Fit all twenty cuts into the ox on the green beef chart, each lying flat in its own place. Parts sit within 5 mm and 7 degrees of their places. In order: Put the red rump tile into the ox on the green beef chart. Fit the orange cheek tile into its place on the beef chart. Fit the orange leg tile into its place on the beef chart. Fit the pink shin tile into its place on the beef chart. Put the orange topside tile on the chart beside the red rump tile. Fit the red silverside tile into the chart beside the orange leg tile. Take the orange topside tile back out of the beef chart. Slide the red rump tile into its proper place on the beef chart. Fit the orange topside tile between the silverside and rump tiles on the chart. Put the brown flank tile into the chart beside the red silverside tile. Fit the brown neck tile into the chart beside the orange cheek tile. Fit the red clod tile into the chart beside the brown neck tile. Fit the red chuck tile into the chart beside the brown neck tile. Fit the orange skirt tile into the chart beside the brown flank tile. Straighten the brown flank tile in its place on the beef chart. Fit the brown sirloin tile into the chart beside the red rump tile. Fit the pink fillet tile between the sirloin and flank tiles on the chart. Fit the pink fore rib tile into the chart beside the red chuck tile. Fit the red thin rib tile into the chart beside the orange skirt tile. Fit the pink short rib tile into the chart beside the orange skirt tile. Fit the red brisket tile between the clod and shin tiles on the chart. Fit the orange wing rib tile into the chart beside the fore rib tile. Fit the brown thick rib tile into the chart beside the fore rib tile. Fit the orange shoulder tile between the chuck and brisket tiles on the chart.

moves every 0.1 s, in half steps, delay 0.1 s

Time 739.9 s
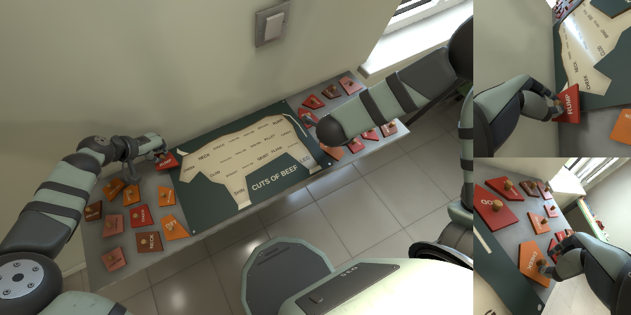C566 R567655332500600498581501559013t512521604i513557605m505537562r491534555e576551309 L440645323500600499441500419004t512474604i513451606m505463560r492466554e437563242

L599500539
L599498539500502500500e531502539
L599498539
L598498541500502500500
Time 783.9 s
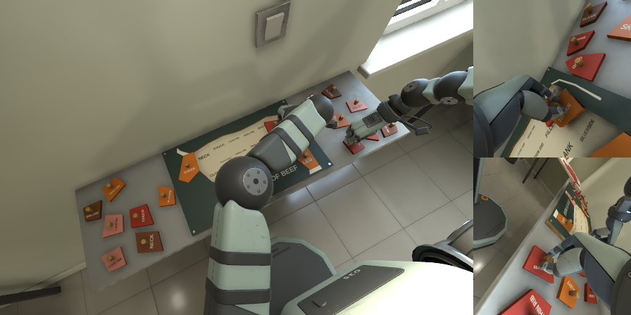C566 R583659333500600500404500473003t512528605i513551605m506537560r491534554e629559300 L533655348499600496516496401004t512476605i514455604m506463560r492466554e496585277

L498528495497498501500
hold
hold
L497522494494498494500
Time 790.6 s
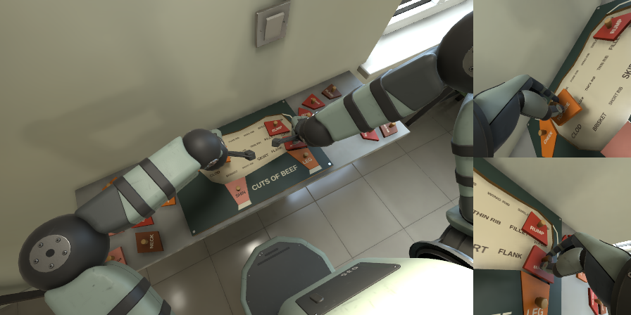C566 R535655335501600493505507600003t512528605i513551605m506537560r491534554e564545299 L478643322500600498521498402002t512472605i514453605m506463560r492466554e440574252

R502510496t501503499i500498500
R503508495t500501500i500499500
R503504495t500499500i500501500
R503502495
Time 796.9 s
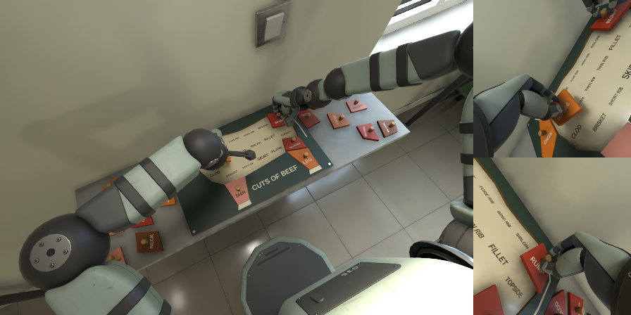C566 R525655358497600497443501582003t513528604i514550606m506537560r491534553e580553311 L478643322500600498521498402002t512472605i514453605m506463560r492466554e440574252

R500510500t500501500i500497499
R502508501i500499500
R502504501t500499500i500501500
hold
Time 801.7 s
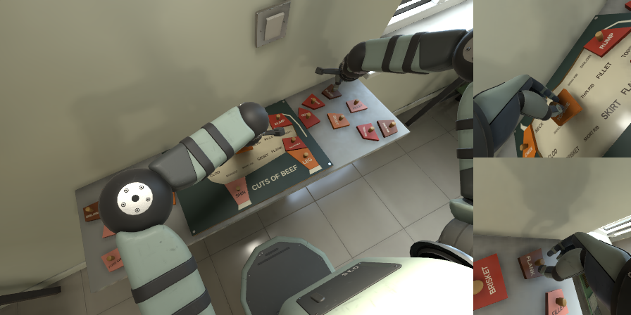C566 R578655388500600499541501591013t513521605i513558606m506537562r491534555e588560316 L489647330502600491536491407002t512472605i514453605m506463560r492466554e457572264

L399498456499492502500
L400498454498492499500
L400498454498490499500
L400498454500490500500
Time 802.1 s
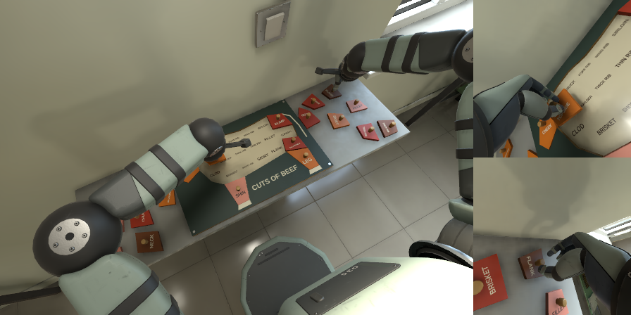C566 R578655388500600499541501591013t513521605i513558606m506537562r491534555e588560315 L468647321503599490542490410002t512472605i514453605m506463560r492466554e442572252

L399498456500490500500e441512435
L399500456500490500500e445516433
R501498498 L399500456499490502500e453514435
L399498456499490502500
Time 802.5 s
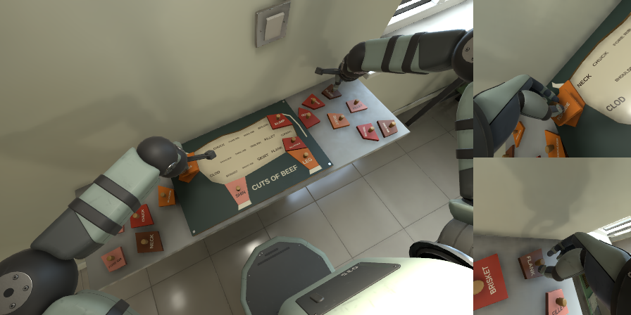C566 R578655388500600499541501591013t513521605i513558606m506537562r491534555e588560316 L446647312503600491549490413002t512472605i514453605m506463560r492466554e430574238

L402498455500492500500
L402498455500492500500
L403498458502490501500
L411502462502490501500
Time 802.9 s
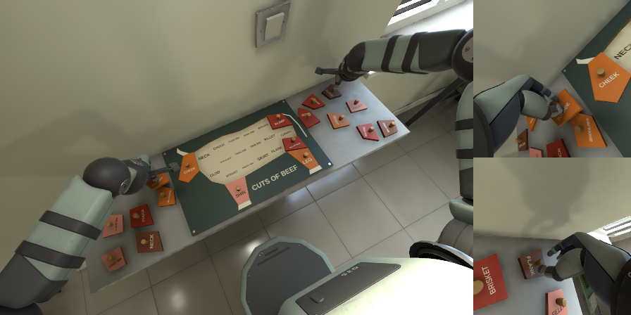C566 R578655388500600499541501591013t513521605i513558606m506537562r491534555e588560316 L425646303504600491554491417002t512472605i514453605m506463560r492466554e424576224

L423510466500490500500e486522463
L444524473499492502500
L465538481499494502500
L482542491
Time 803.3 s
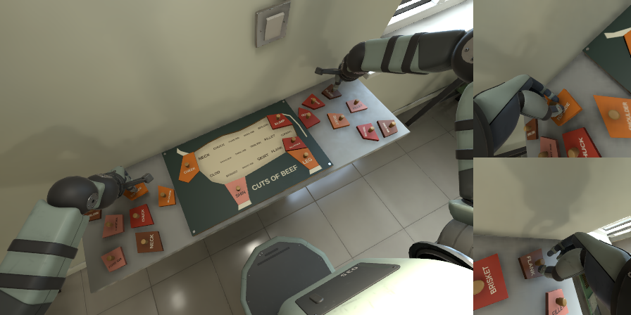C566 R578655388500600499541501591013t513521605i513558606m506537562r491534555e588561316 L413650298504600491559491420002t512472605i514453605m506463560r492466554e421579218

L493538496500498500500i500501500
L499530497t500499500
L502520496t500501500i500499500
hold
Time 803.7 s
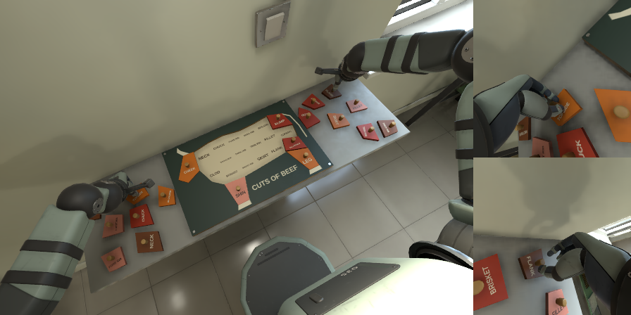C566 R578655388500600499541501591013t513521605i513558606m506537562r491534555e588560316 L411658298504599491560490420002t512473605i514453605m506463560r492466554e421583218

Lt500501500i500498500
L503500499t500501500
Lt500503500i499496500
Lt500506500i499491501m500500501r500500501
Li499488501
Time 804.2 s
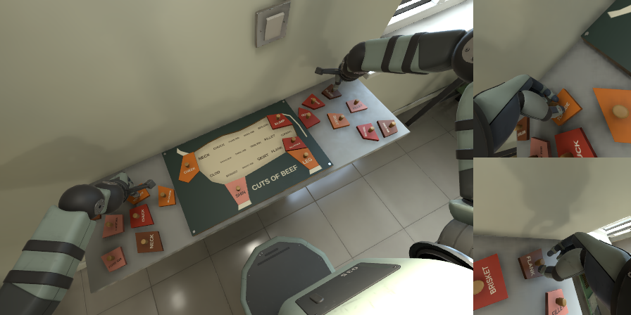C566 R578655388500600499541501591013t513521605i513558606m506537562r491534555e588561316 L411658298504600491560490420006t512476605i513451604m506463560r492466554e421583218

Li499487501m500500502
Li499488501r500500501
L501492498t501500500
L501478498i499493501
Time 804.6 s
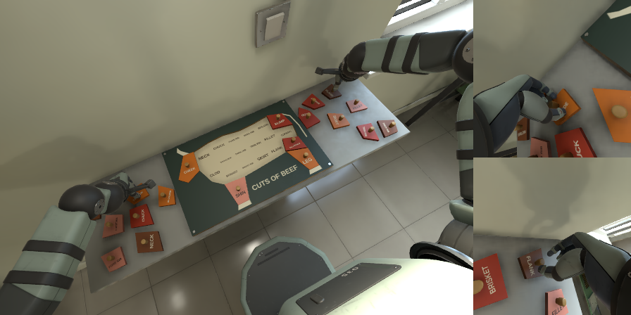C566 R578655388500600499541501591013t513521605i513558606m506537562r491534555e588561316 L411658298504600491560490420016t512479605i512438605m506463562r492466555e421583218

L501466498500504500500i500501500
L501464498502508501500i500505500
L502472496502518501500
L502482496503530499500i500504500
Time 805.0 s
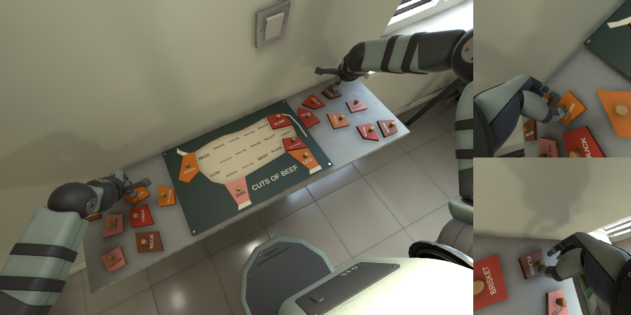C566 R578655388500600499541501591013t513521605i513558606m506537562r491534555e588560316 L411652298503600491556491418015t513479605i512439605m506463562r492466555e421581217

L500490496504542500500
L498496495506548501500
L499498493506552501500
L499498493504554500500
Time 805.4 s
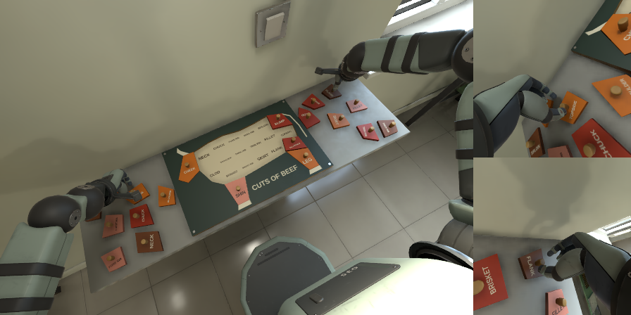C566 R578655388500600499541501591013t513521605i513558606m506537562r491534555e588560316 L411651297500600494524494403014t513479605i512442605m506463562r492466555e420582209

L501498494504554500500
L500498496504554500500e498510499
L498498495505554498500
L498502495504556497500
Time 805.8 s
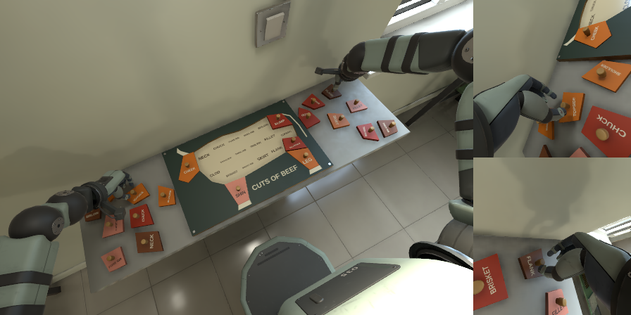C566 R578655388500600499541501591013t513521605i513558606m506537562r491534555e588561316 L410651296499600498485497401014t513479605i512442605m506463562r492466555e419584208

L500502496504548497500
L502502496503534499500
L502502496502520501500
hold
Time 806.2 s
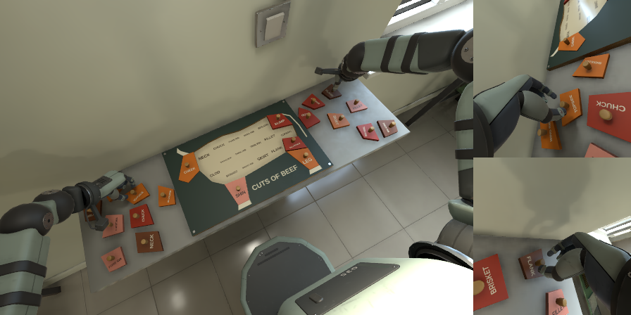C566 R578655388500600499541501591013t513521605i513558606m506537562r491534555e588561316 L410651296500600500459500409014t513479605i512442605m506463562r492466555e420583212

L502498496500502500500
hold
hold
L502510501
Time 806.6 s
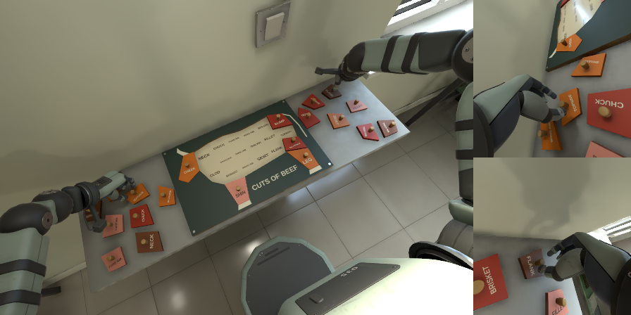C566 R578655388500600499541501591013t513521605i513558606m506537562r491534555e588560316 L410651295500600500458500409014t513479605i512442605m506463562r492466555e420583212

L503522504t500498500i500502500
L502526501t500494500i500506500
L502522501
Lt500494500i501506500
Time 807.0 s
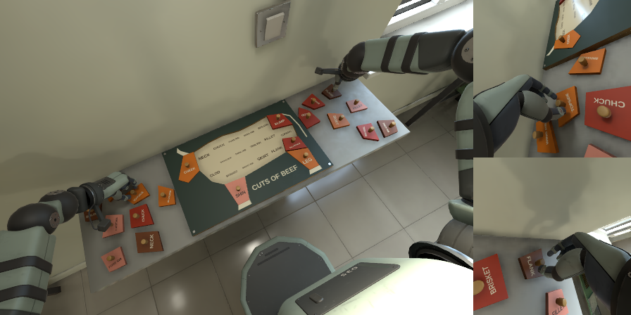C566 R578655388500600499541501591013t513521605i513558606m506537562r491534555e588561316 L410656296500600499458500409008t513475605i513446606m506463562r492466555e420585213

L502502496500500500500t500494500i501506500
L502498496t500495500i501506500
Lt500498499i500502499
Lt500497499i500503499m500500499r500500499
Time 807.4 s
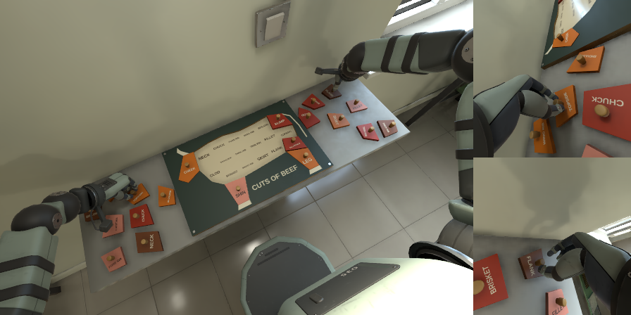C566 R578655388500600499541501591013t513521605i513558606m506537562r491534555e588560316 L410657296500600499458500409003t513472605i513449606m506463562r492466555e419585213

L503496499
L503476499t500497499m500500498
L506454501r500500499
L518446505500504500500
L533452511500506500500
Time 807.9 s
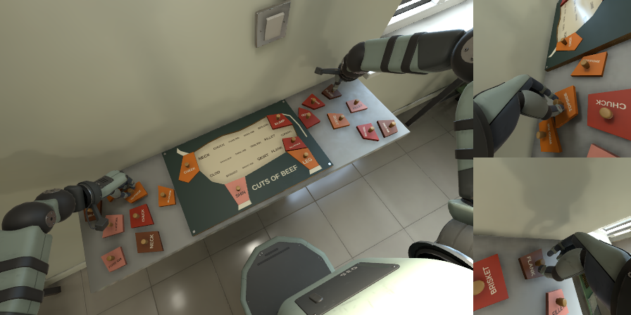C566 R578655388500600499541501591013t513521605i513558606m506537562r491534555e588560316 L411650297500600499457500409003t513472605i513449606m506463560r492466554e420582213

L552466521500508500500
L571478528500508500500e504496522
L590490536500510500500
L599496539500510500500
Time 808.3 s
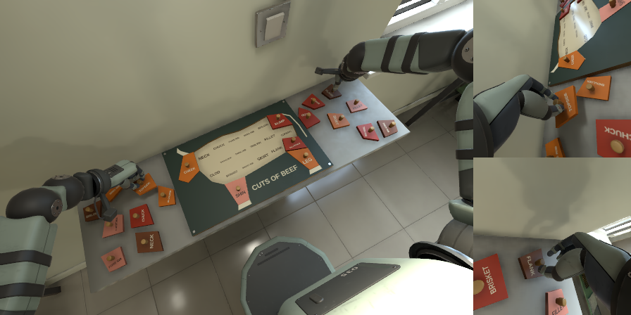C566 R578655388500600499541501591013t513521605i513558606m506537562r491534555e588560316 L425645302500600499452499412003t513472605i513449606m506463560r492466554e421580216

L605498542500510500500
L606498543501508498500
L605498542501508498500
L605498542500510500500
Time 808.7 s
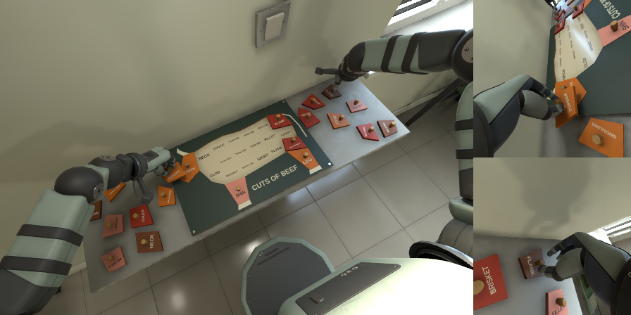C566 R578655388500600499541501591013t513521605i513558606m506537562r491534555e588560316 L447645311500600499446500416003t513472605i513449606m506463560r492466554e423578225

L605498542500510500500e527500569
L605498542500510500500e531506570
L603500541500510500500e537502571
L603498541501510498500
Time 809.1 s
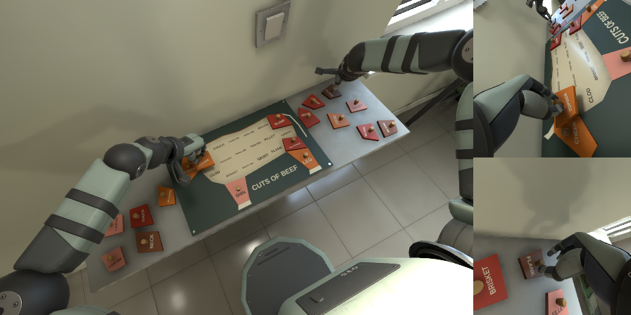C566 R578655388500600499541501591013t513521605i513558606m506537562r491534555e588560316 L469645320500600499440499420003t513472605i513449606m506463560r492466554e430577239

L605498542501508498500
L605498542502508501500
L603498541502510501500
L602498542502510501500e567506569
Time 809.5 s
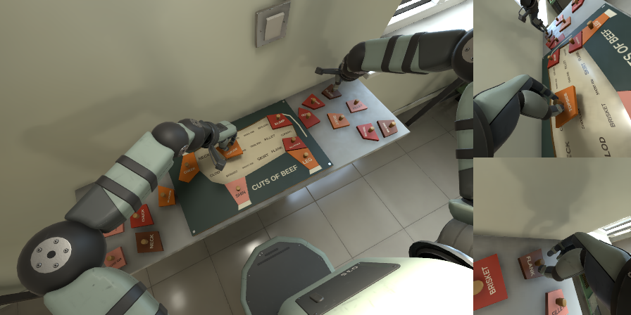C566 R578655388500600499541501591013t513521605i513558606m506537562r491534555e588560316 L490645329500600499435499424003t513472605i513449606m506463560r492466554e441576254

L602498542500510500500e572510565
L603500541500510500500e578510562
L603498541501510498500
L601498540503508499500
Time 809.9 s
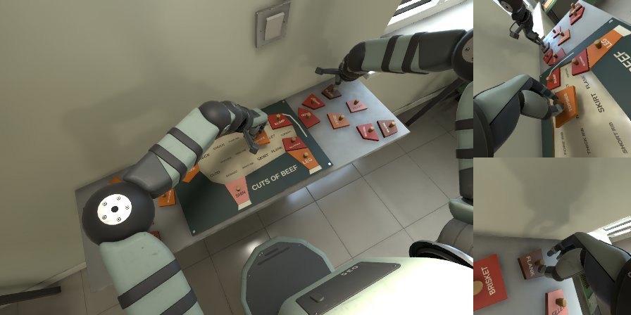C566 R578655389500600499541501591013t513521605i513558606m506537562r491534555e588560316 L512645339500600499430499429003t513472605i513449606m506463560r492466554e457578267

L591502534502508501500
L577504529502510501500
L557512521500508500500
L536522512501506498500
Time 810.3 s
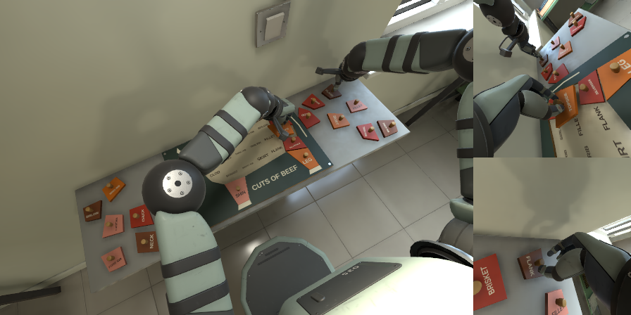C566 R578655389500600499541501591013t513521605i513558606m506537562r491534555e588560316 L529647346500600499425499434003t513472605i513449606m506463560r492466554e474580274

L518526505
L504524500
L501512498502502501500
hold
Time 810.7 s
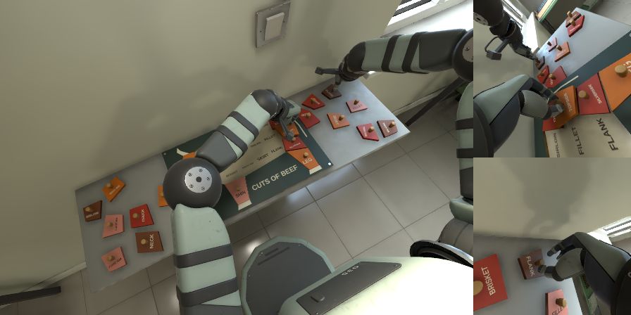C566 R578655389500600499541501591013t513521605i513558606m506537562r491534555e588560316 L532652347500600499424500435003t513472605i513449606m506463560r492466554e477583275

L500498496500500500500
hold
R499500497
R499508497 L497500496494500499500
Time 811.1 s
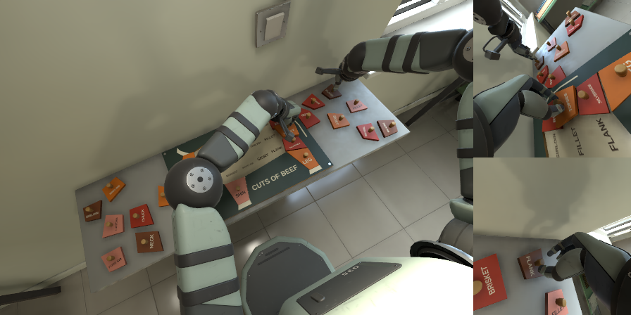C566 R578655389500600499541501591013t513521605i513558606m506537562r491534555e588560316 L532652347500600499424500435003t513472605i513449606m506463560r492466554e477583275

R501518498t500503500i500496499 L496500498488502498500
R501524498t500506500i500493500 L498500499486502501500
R502522496 L501500498488500505500
R500512496t500505500i500495500 L501500498494500503500
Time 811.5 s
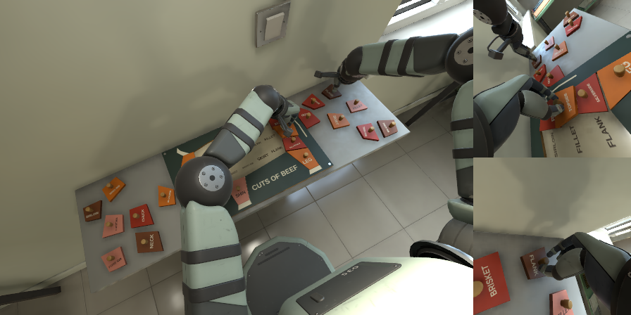C566 R578660389500600499541501591007t513526605i513553606m506537562r491534555e587563317 L532652347499599490424493436003t513472605i513449606m506463560r492466554e483583276

Rt500505500i501493500 L499504497
Rt500499500i501493500 L499504497
Rt500499500 L501502498
Rt500503499i501496498 L500500500503500499500
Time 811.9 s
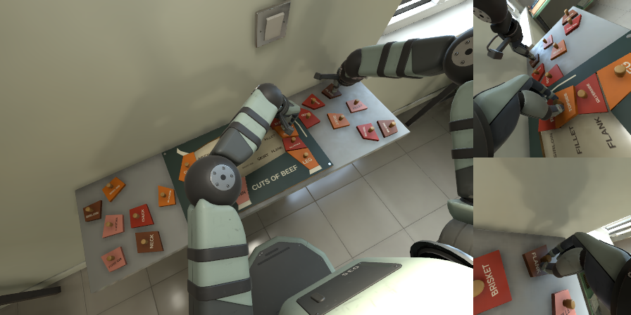C566 R578660388500600499541501591004t513526605i513548607m506537562r491534555e587564317 L532653347499599489424492436003t513472605i513449606m506463560r492466554e484584277

Rm500500499r500500499 L501502498506500497500
L498504495510500494500
Rm500500498r500500498 L496504491513500493500
L496506491511500492500e464516495
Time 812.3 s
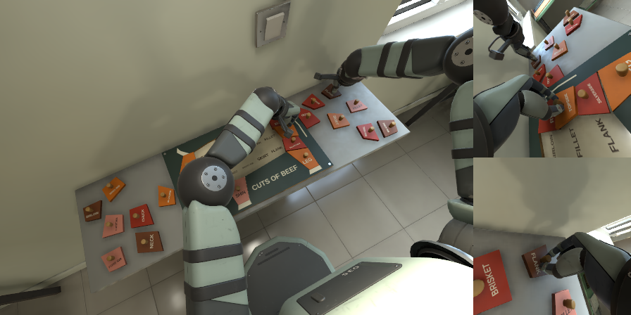C566 R578660388500600499541501591003t513527605i514548606m506537561r491534554e587564317 L532654347502600494423497436003t513472605i513450606m506463560r492466554e481585276

L497508492508500493500e477520497
Le485516499
hold
hold
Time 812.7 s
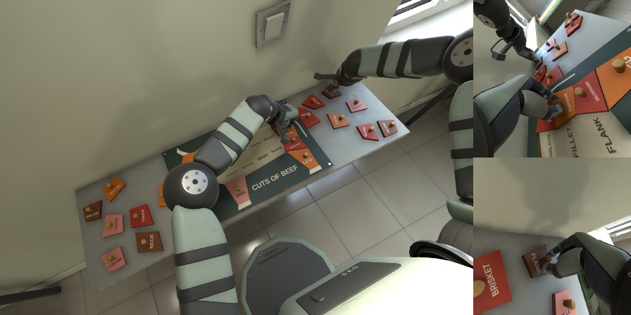C566 R578660388500600499541501591003t513527605i514549606m506537560r491534553e587564317 L532655347505600499423503436003t513472605i513450606m506463560r492466554e475587275

hold
R499498497 Lt500498499
Lt500499500i500501500
Lt500501500i500499500
hold
Lt500501500i500499500
Lt500501500i500498500
Lt500503500i499496500
Lt500506500i499493500m500500501r500500501
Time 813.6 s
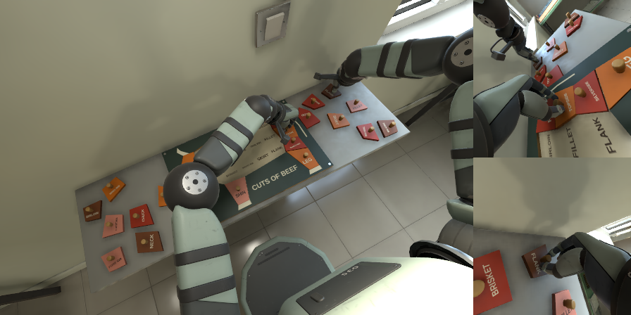C566 R578660388500600499541501591003t513527605i514549606m506537560r491534553e587564317 L532655347505600499423503436006t512474605i513447606m506463560r492466554e475587275

hold
Lt500503500i500497500
Lm500500501r500500501
hold
Lm500500501
hold
R499494497
